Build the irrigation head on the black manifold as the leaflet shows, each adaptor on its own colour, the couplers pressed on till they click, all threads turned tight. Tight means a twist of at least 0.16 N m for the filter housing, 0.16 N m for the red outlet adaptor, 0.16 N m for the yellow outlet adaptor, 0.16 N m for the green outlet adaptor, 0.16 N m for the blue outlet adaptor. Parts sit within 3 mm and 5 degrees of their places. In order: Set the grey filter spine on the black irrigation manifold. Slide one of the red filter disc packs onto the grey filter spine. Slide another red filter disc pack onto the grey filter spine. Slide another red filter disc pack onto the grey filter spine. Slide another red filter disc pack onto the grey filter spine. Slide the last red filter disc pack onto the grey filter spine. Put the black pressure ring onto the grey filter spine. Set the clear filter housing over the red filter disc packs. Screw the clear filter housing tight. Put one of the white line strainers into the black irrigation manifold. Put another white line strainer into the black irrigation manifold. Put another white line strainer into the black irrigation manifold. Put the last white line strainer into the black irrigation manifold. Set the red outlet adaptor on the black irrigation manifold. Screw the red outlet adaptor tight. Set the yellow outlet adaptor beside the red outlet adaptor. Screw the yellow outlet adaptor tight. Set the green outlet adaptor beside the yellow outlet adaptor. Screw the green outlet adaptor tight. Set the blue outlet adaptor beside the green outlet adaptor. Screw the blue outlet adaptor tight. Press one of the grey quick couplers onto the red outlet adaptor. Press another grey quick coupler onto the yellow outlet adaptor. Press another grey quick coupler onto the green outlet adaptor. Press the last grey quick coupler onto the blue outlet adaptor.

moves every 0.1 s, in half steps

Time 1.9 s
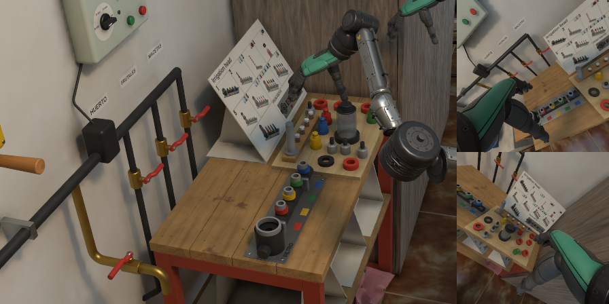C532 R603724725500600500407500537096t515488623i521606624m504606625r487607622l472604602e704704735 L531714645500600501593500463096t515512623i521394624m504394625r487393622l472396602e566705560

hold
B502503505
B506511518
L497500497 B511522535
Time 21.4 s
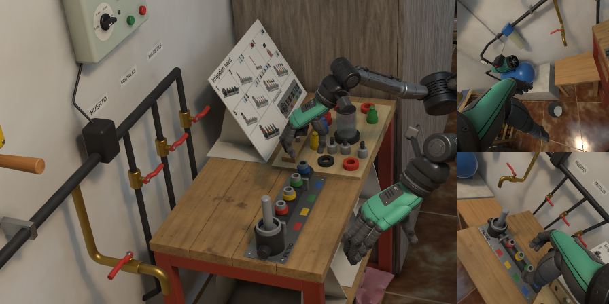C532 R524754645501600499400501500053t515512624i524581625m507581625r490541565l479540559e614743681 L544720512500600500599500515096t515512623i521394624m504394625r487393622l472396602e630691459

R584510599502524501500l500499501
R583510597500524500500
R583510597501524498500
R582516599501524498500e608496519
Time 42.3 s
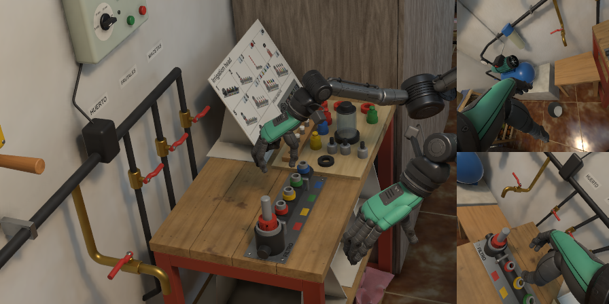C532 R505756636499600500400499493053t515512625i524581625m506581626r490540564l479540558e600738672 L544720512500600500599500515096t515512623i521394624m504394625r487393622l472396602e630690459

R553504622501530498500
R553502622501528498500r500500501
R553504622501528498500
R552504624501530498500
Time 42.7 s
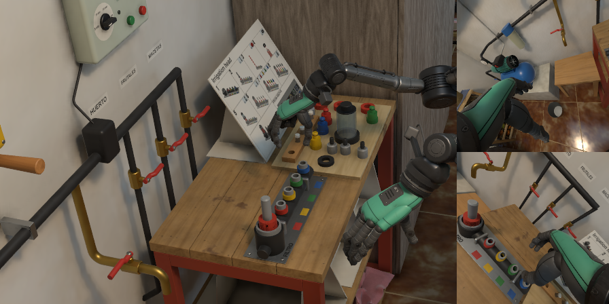C532 R515756661499600500401499514053t515512625i524581625m506581626r490540566l478539559e613740684 L544720512500600500599500515096t515512623i521394624m504394625r487393622l472396602e630690459

R552504624501530498500
R552502624501530498500
R553502622498530499500
R553502622500530500500
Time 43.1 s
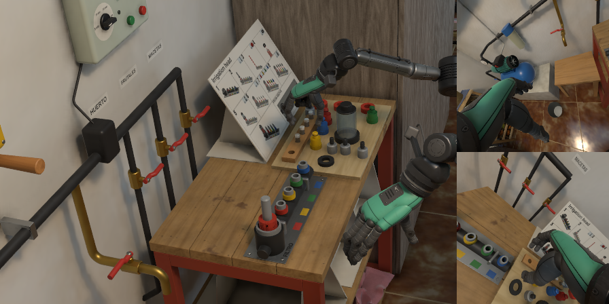C532 R526756686499600500406499534053t515512625i524581625m506581626r490540566l478539559e627738693 L544720512500600500599500515096t515512623i521394624m504394625r487393622l472396602e630690459

R553504622501528498500
R553502622501528498500
R552502624501530498500
R550502623501530498500
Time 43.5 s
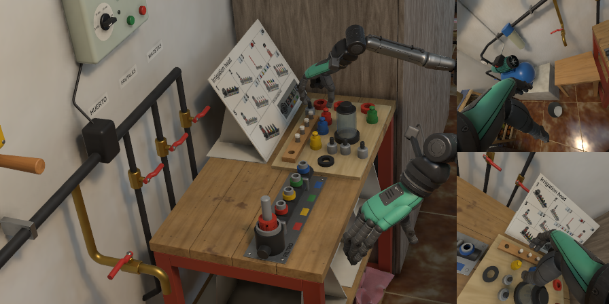C532 R537756711499600500415500553053t515512625i524581625m506581626r490540566l478539559e638736697 L544720512500600500599500515096t515512623i521394624m504394625r487393622l472396602e630690459

R551504622501530498500
R553504622501530498500
R553504622500530500500
R553502622500530500500
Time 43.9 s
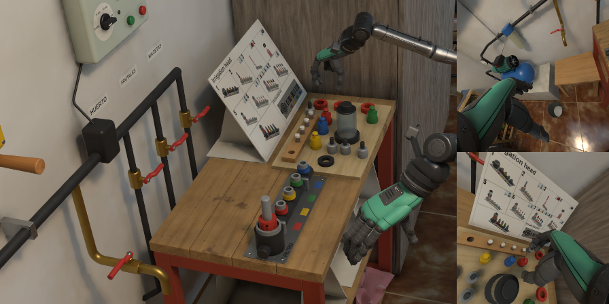C532 R548757736500600499428500570053t515512625i524581625m506581626r490540566l478539559e643735699 L544720512500600500599500515096t515512623i521394624m504394625r487393622l472396602e630690459

R553508622503530499500
R550518619503530499500
R544546604500530500500
R534572584500528500500
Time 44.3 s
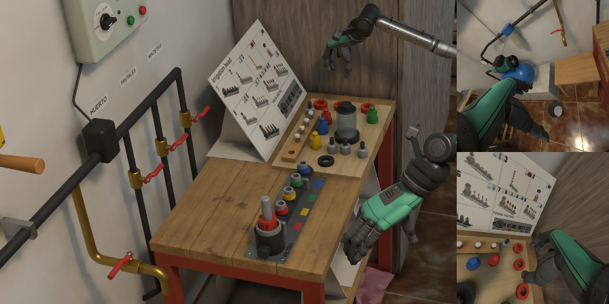C532 R558761760500600499444500583053t515512625i524581625m506581626r490540566l478539559e644733700 L544720512500600500599500515096t515512623i521394624m504394625r487393622l472396602e630690459

R520586552503518499500
R507582522503508499500e499512491
R501564504
R500544500502502501500
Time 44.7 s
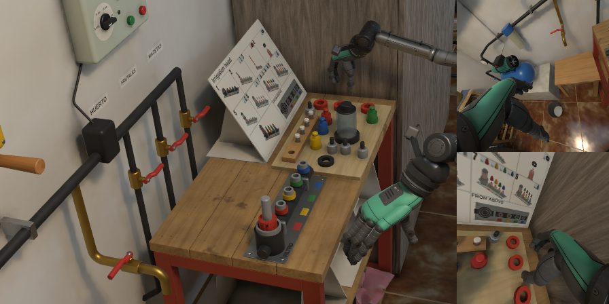C532 R561777767500600499452501587053t515512625i524581625m506581626r490540566l478539559e643735698 L544721512500600500599500515096t515512623i521394624m504394625r487393622l472396602e630691459

R498522499
hold
hold
hold
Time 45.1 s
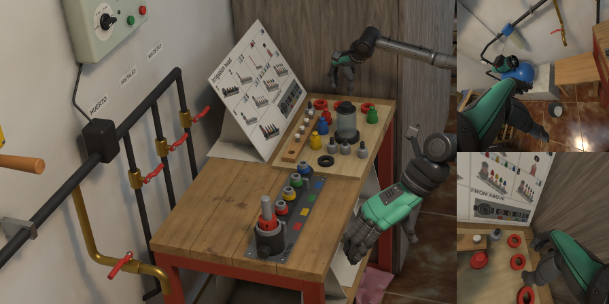C532 R561780767500600500452500588053t515512625i524581625m506581626r490540566l478539559e643736697 L544720512500600500599500515096t515512623i521394624m504394625r487393622l472396602e630691459

R497518497
R494538494
R493554495
R496556499
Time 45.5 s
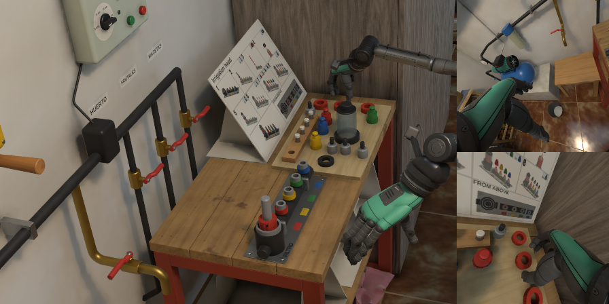C532 R560788766500600500452500588053t515512625i524581625m506581626r490540566l478539559e642738696 L544720512500600500599500515096t515512623i521394624m504394625r487393622l472396602e630691459

R498544499
R501530498
R500512500
R500504500
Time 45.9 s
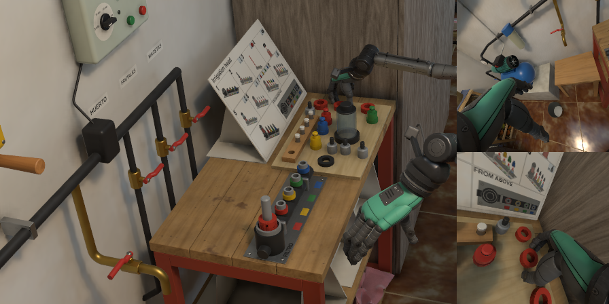C532 R560793766500600500452500588053t515512625i524581625m506581626r490540566l478539559e640739695 L544720512500600500599500515096t515512623i521394624m504394625r487393622l472396602e630691459

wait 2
R500500500t500506500i500494500m500494500
R500502500t500511500i500489500m500488500
Rt500512500i500488500m500487500
Rt500510500i500494500m500494500
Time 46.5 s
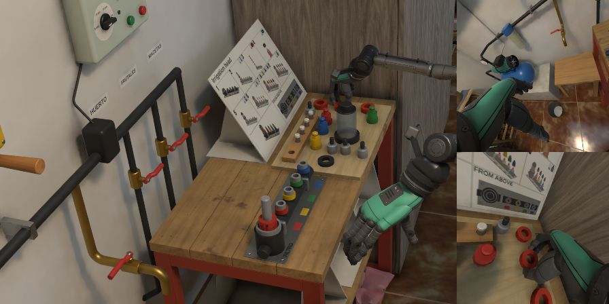C532 R560794766500600500452500588036t515520625i524571626m506571626r490540566l478539559e640739694 L544720512500600500599500515096t515512623i521394624m504394625r487393622l472396602e630691459

Rt500501499i500499499m500499499
Rt501507498i499497499m500497498r500500499l501500499
Rt501512497i499493498m500493497r500500497l501500497
R500496500t501515497
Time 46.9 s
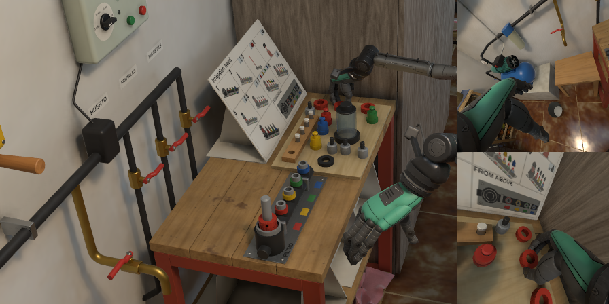C532 R560794766500600500452500588035t515521624i524571625m506571625r490540564l479539557e640739695 L544720512500600500599500515096t515512623i521394624m504394625r487393622l472396602e630691459

R500484500i499492499m500493498r500500497
R500468500m500493498r500500497l500500498
R501446498l500500498
R500426494500498500500r500500497l500501498
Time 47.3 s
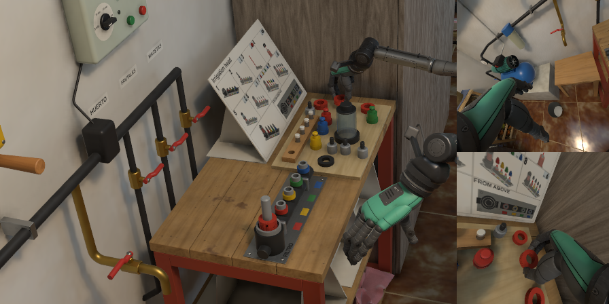C532 R560786766500600501452499588035t515521624i524571626m506570625r490540561l479539555e641738695 L544720512500600500599500515096t515512623i521394624m504394625r487393622l472396602e630691459

R491408476500492500500
R482402454498486499500r500501497l500501498
R469418426498478499500
R461444404500474500500e508498503
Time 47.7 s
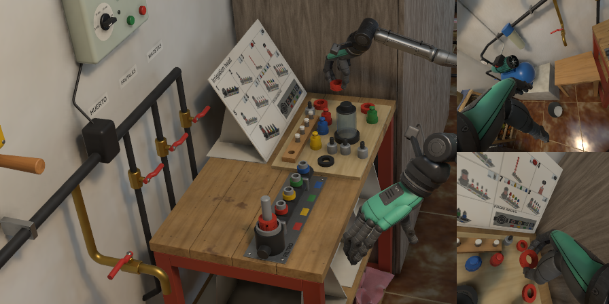C532 R556769757499600500444499583035t515521624i524571626m506570625r490540558l479541553e644736697 L544720512500600500599500515096t515512623i521394624m504394625r487393622l472396602e630691459

R454468389500472500500r500501498l500501498
R454482384498470499500
R450488381498470499500
R452488384498470499500r499502499
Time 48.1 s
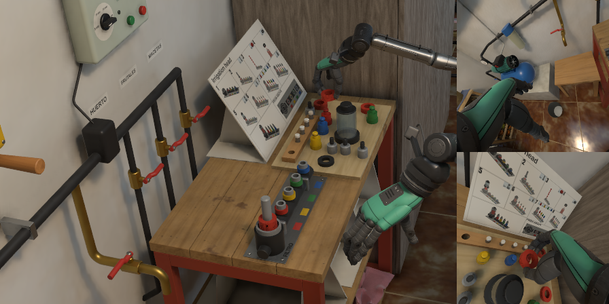C532 R547765734500600500429499570035t515521624i524571626m506570625r490541556l478542551e644738696 L544720512500600500599500515096t515512623i521394624m504394625r487393622l472396602e630691459

R452488384500470500500
R452488384500470500500
R452488384500472500500
R452486384498472499500
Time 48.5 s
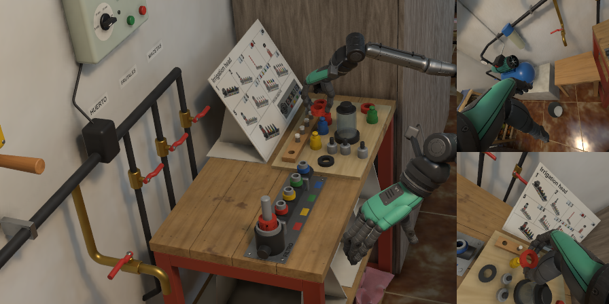C532 R535762707500600501415500552035t515521624i524571626m506570625r490543556l478542551e638739695 L544720512500600500599500515096t515512623i521394624m504394625r487393622l472396602e630691459

R452486384498470499500
R451486385499470502500
R453486386499472502500
R453486386499472502500
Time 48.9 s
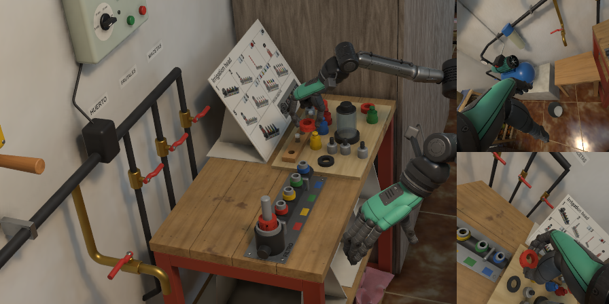C532 R525759684500600501406500534035t515521624i524571626m506570625r490543556l478542551e628740692 L544720512500600500599500515096t515512623i521394624m504394625r487393622l472396602e630691459

R453488386498472499500
R453488386500470500500
R452486384499470502500
R454486384499472502500
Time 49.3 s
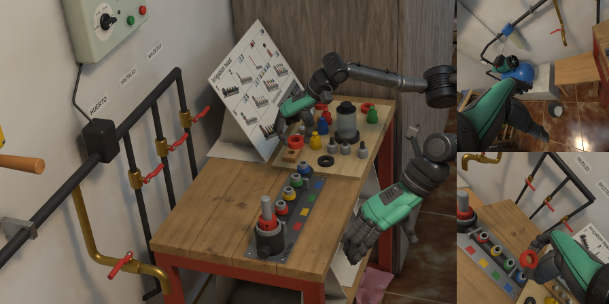C532 R516757663500600501401500516035t515521624i524571626m506570625r490543556l478542551e615740684 L544720512500600500599500515096t515512623i521394624m504394625r487393622l472396602e630691459

R453486386500472500500
R453486386500472500500
R453486386499472502500
R453486386499472502500
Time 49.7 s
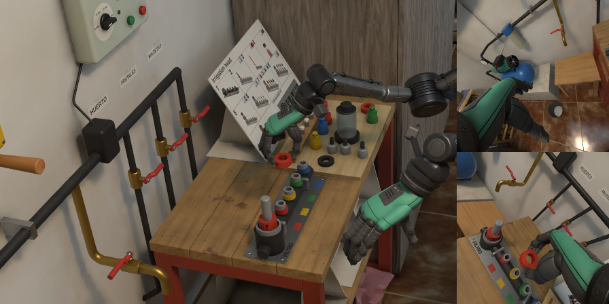C532 R505755636500600501400500493035t515521624i524571626m506570625r490543556l478542551e601739673 L544720512500600500599500515096t515512623i521394624m504394625r487393622l472396602e630691459

R452488388499472502500
R453490391499472502500
R461498404499476502500
R469506424497482501500
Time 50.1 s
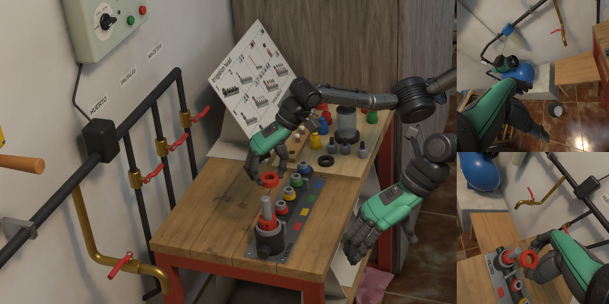C532 R496753615500600501403500475035t515521624i524571626m506570625r490543556l478542551e590734660 L544721512500600500599500515096t515512623i521394624m504394625r487393622l472396602e630691459

R480516453497490501500
R490520480
R498516495499498502500
hold
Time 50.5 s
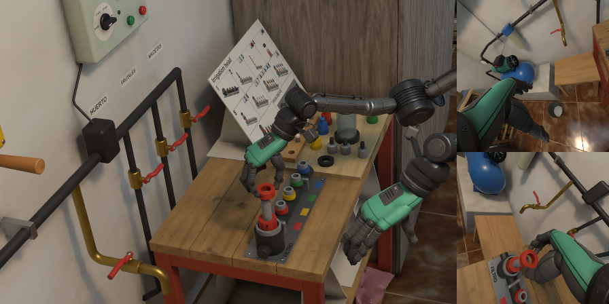C532 R494757610500600500404500471035t515521624i524571626m506570625r490543556l478542551e588733656 L544720512500600500599500515096t515512623i521394624m504394625r487393622l472396602e630691459

hold
hold
R497504503492500497500
R494508504487500494500
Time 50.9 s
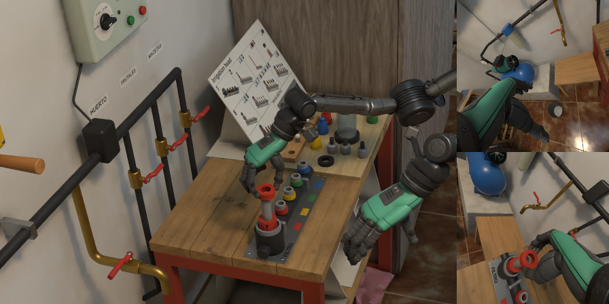C532 R494757610501600497404500471035t515521624i524571626m506570625r490543556l478542551e588734656 L544720512500600500599500515096t515512623i521394624m504394625r487393622l472396602e630691459

R495514502
R498516499496500499500i499492498m500494499
R500522500
R500528500
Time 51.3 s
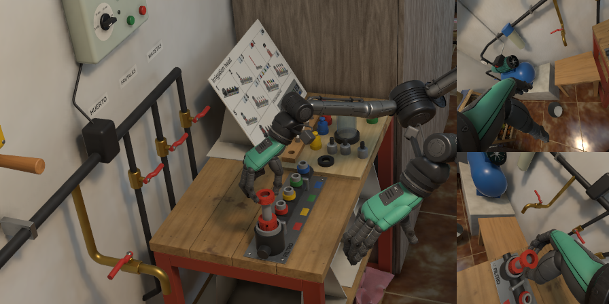C532 R494761610502600494404501471035t515521624i524571625m506570626r490543556l478542551e588734655 L544720512500600500599500515096t515512623i521394624m504394625r487393622l472396602e630691459

R500542500
R500552500
R499548502
R500536500
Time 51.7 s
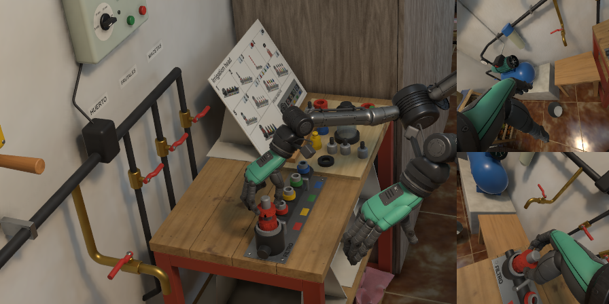C532 R494771610502600494404501471035t515521624i524570625m506570626r490543556l478542551e590737655 L544720512500600500599500515096t515512623i521394624m504394625r487393622l472396602e630691459

R500526500
R500520500
R500510500
hold
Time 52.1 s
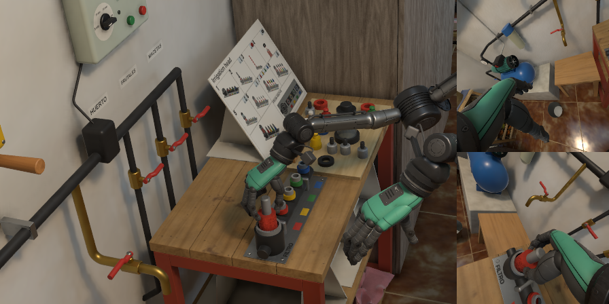C532 R494774610502600494404501471035t515521624i524570625m506570626r490543556l478542551e591738654 L544720512500600500599500515096t515512623i521394624m504394625r487393622l472396602e630691459

hold
R500498500t501511498i499494499m500496499
Rt500504500i500498500m500498500
Rt500499500i500501500m500501500
R500496500t500499500i500501500m500501500
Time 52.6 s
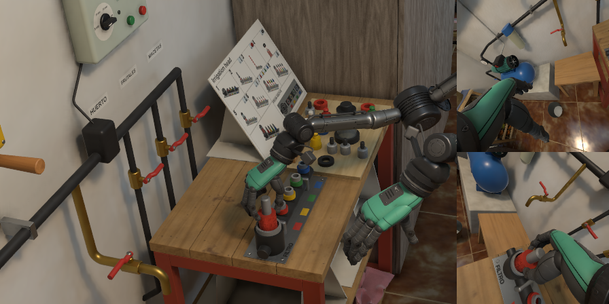C532 R494774610502600494404501471036t515520624i524571626m506570626r490543556l478542551e591738655 L544720512500600500599500515096t515512623i521394624m504394625r487393622l472396602e630691459

R500482500t500498500i500502500m500502500
R502466501t500498500i500502500m500503500
R504444508t500495500i500506500m500507500r500499501l500499501
R509430522500502500500t500494500i500508500m500509500r500499502
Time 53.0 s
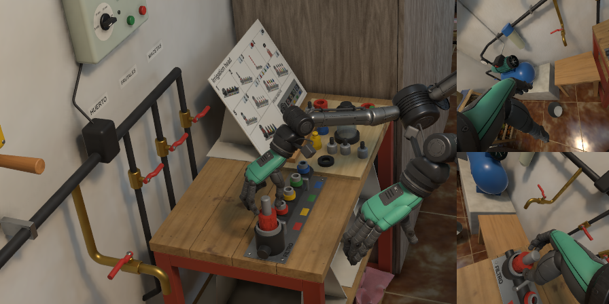C532 R494768611502600494404500471043t515517624i524575626m506575626r490543556l478541551e590737655 L544721512500600500599500515096t515512623i521394624m504394625r487393622l472396602e630691459

R518434557500510500500t500496500r500498506l501498505
R531452593501520498500m500503499r500499504l501499504
R538480615501524498500r500498504e539510571
R538502621501524498500r500498503l500499504
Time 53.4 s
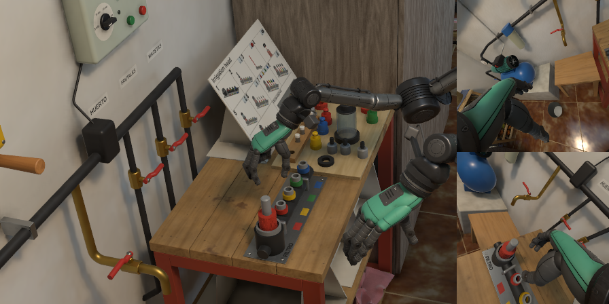C532 R498758624501600494402500480053t515513624i524581626m506581625r490541561l479540555e595737666 L544721512500600500599500515096t515512623i521394624m504394625r487393622l472396602e630691459

R539516624501524498500r500499503
R539518624501526498500
R539516624503526499500r500500502
R539516624503524499500r500501502l501500501
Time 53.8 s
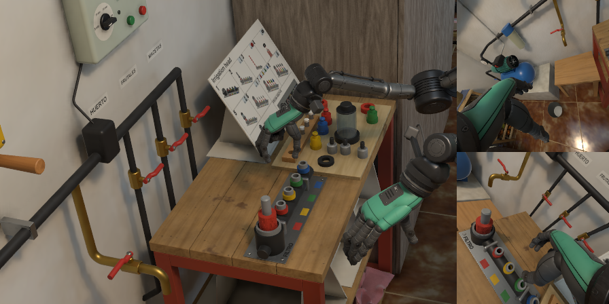C532 R507761652501600495400501500053t515512624i524581626m506581625r490539564l478539559e607740679 L544720512500600500599500515096t515512623i521394624m504394625r487393622l472396602e630691459

R539516624503524499500
R539516624501524498500
R538516621501524498500
R538516623503524499500
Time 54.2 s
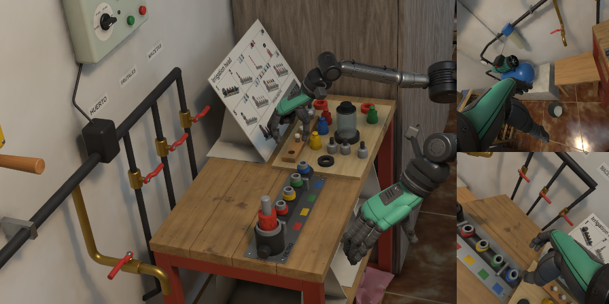C532 R515764678500600495401501517053t515512624i524581626m506581625r490540566l479539560e619739689 L544720512500600500599500515096t515512623i521394624m504394625r487393622l472396602e630691459

R539516624503526499500
R539516624503526499500
R538516621503524499500
R538516621503524499500
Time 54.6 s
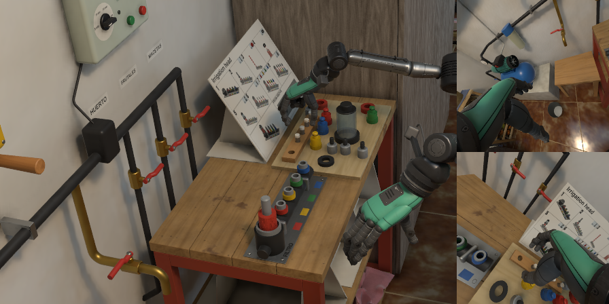C532 R523767704500600497406501534053t515512624i524581626m506581625r490540566l479539560e629737695 L544720512500600500599500515096t515512623i521394624m504394625r487393622l472396602e630691459

R540516622503526499500
R539516624502526501500
R539516624502524501500
R538516621503524499500
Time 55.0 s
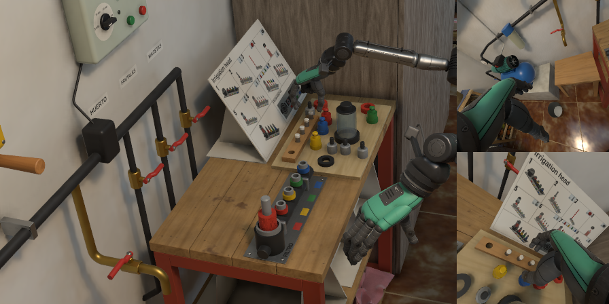C532 R532770729500600498414501550053t515512624i524581626m506581625r490540566l479539560e634734698 L544720512500600500599500515096t515512623i521394624m504394625r487393622l472396602e630691459

R538516621503526499500
R538516623503526499500
R538516623502524501500
R537516619502524501500
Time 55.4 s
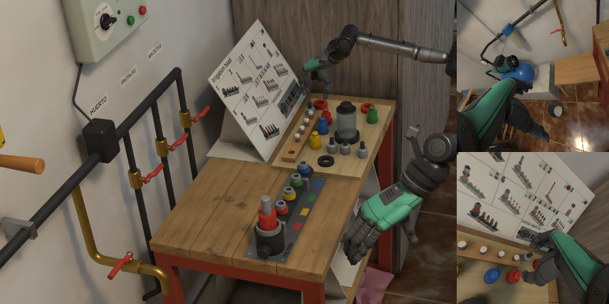C532 R539773751500600499423501563053t515512624i524581626m506581625r490540566l479539560e633731701 L544720512500600500599500515096t515512623i521394624m504394625r487393622l472396602e630691459

R533518600503522499500
R525520579503518499500
R516522552
R507522528502506501500
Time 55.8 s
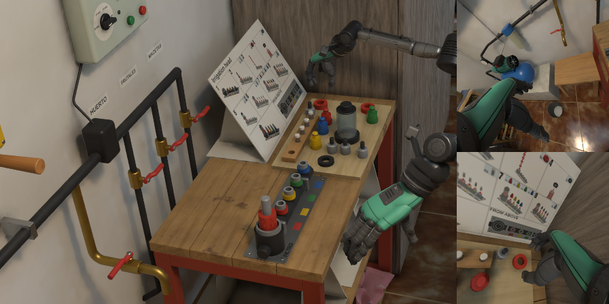C532 R546778771500600499432501574053t515512624i524581626m506581625r490540566l479539560e628727702 L544720512500600500599500515096t515512623i521394624m504394625r487393622l472396602e630691459

R501514509
hold
hold
hold
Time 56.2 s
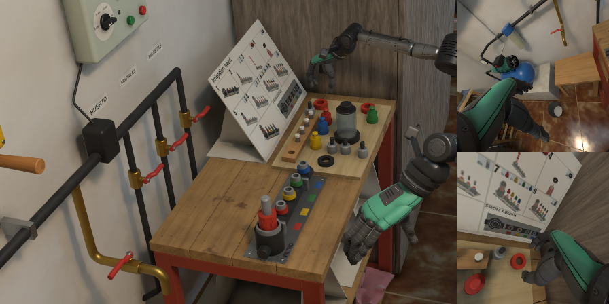C532 R546780773500600499433500575053t515512624i524581626m506581625r490540566l479539560e627727702 L544720512500600500599500515096t515512623i521394624m504394625r487393622l472396602e630691459

hold
R496518499
R494540498
R495556496
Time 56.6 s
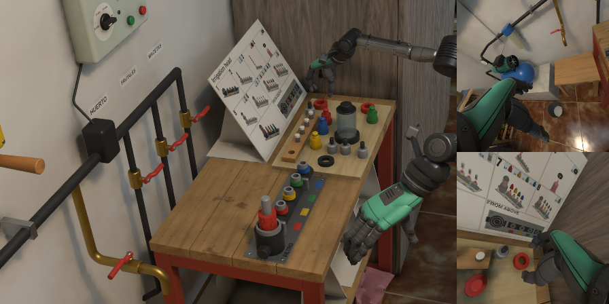C532 R545785772500600499433500574053t515512624i524581626m506581625r490540566l479539560e626728701 L544720512500600500599500515096t515512623i521394624m504394625r487393622l472396602e630691459

R496556499502500501500
R498546499
R500530500
hold
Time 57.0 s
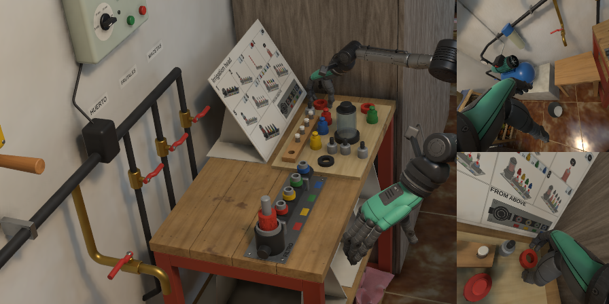C532 R545794772500600500433500574053t515512624i524581626m506581625r490540566l479539560e623729699 L544720512500600500599500515096t515512623i521394624m504394625r487393622l472396602e630691459

R500504500
hold
hold
Rt500503500i500497500m500497500
R502500501t500509500i500491500m500492500
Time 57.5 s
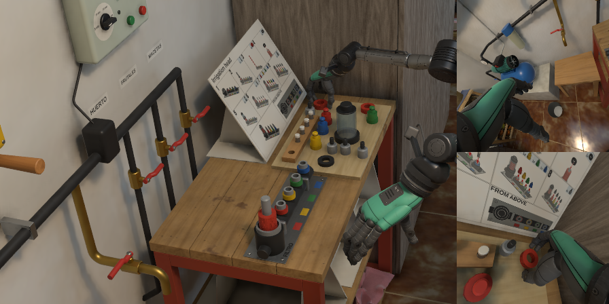C532 R545794772500600500433500574051t515514624i524579626m506579625r490540566l479539560e622730698 L544720512500600500599500515096t515512623i521394624m504394625r487393622l472396602e630691459

Rt500512500i500487500m500488500
Rt500511500i499489500m500489500
R500500500t500499500i499497500m500495500
Rt501504499i499497499m500500499
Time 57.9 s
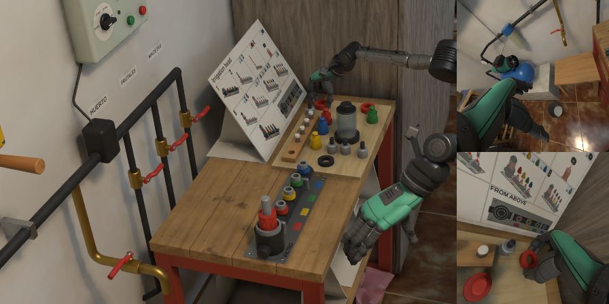C532 R545794772500600500433500574036t514519625i524571626m506571626r490540566l479539560e622730698 L544720512500600500599500515096t515512623i521394624m504394625r487393622l472396602e630691459

Rt501510498i499495499m500498499r500500498l500501498
R500498500t502517496i499493498m500496498r500500497l501500497
R500484500m500495498l501500497
R501466498t501516497i499490498m500493498r500500497l501500497
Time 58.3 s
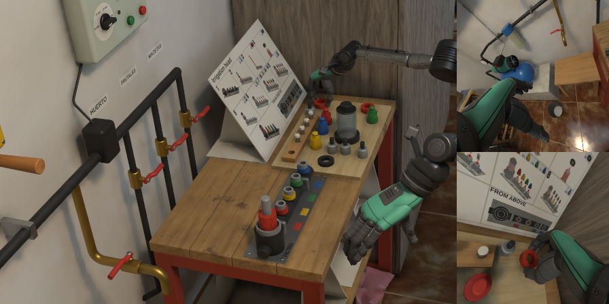C532 R545792772500600500433500574035t515521624i524571626m506571625r490540563l479539557e623730699 L544720512500600500599500515096t515512623i521394624m504394625r487393622l472396602e630691459

R499444491t501514497r500500497
R495428479500496500500l500500498
R486422449500488500500r500500497l500500498
R477428416498480499500
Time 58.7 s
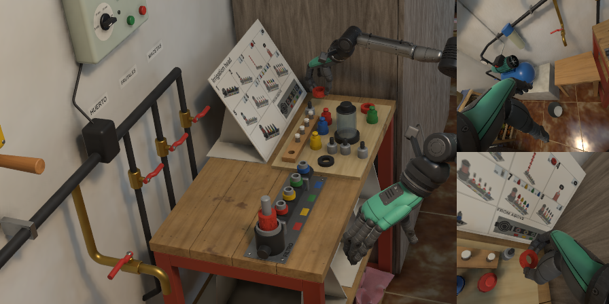C532 R543778765499600501430499571035t514521624i524571626m506571625r490540560l479539554e629729701 L544720512500600500599500515096t515512623i521394624m504394625r487393622l472396602e630691459

R466448391498476499500t502515497i499491498r500501497l500501498e532508500
R462466379498474499500
R461480374499474497500
R462482372498474499500r500501499l500501499
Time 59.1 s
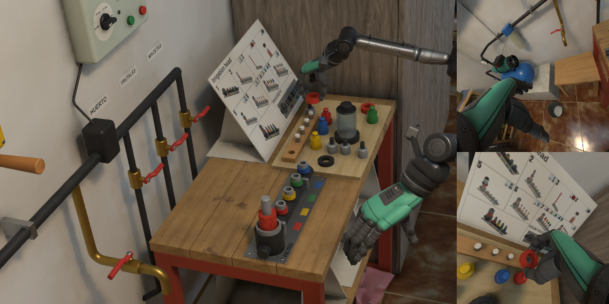C532 R535771741500600501418500558035t515521624i524571626m506571625r490541558l479540552e634732700 L544720512500600500599500515096t515512623i521394624m504394625r487393622l472396602e630690459

R461482374498474499500
R461482374498474499500
R461482374498474499500r499501499l500501499
R461480374498476499500
